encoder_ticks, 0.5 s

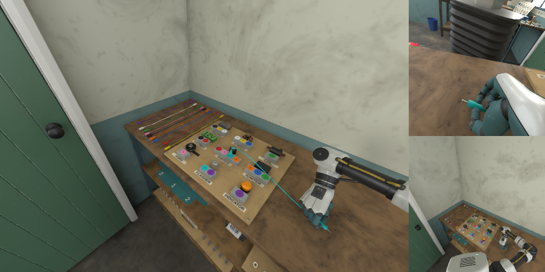R joints -12 82 96 116 -103 -92, 217 -481 -2, -40 -7 -91, -26 97 3, 1, tips 18 34 106, 19 56 108, 7 44 66, -10 40 59, -21 40 54. Torso joints 309. Base. Head -16 34. Camera 107 -31 560, 76 -23 -61, -28 -96 1
1917,2982,3136,3369,873,1004,1,18,34,106,19,56,108,7,44,66,-10,40,59,-21,40,54,309,0,0,2048,1862,2436

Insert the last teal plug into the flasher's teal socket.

1938,2976,3013,3493,851,1098,0,18,37,104,20,49,104,7,45,63,-10,41,57,-22,42,51,309,0,0,2048,1862,2436
